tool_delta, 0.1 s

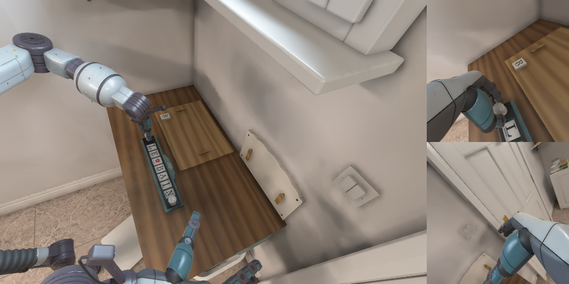R 55 432 93, 53 40 75, 78 10 -61, 119, tips 21 -14 152, 30 130 154, 6 130 155. L -261 785 661, 10 98 -18, 49 -20 -85, 27, tips 21 -32 153, 34 -80 155, 9 -79 154. Base. Camera 855, 7 78 62, 100 -9 0

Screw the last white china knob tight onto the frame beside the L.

R500500500t500500500 L501501500499490548484t502484496i499509498m500506498 B500500500
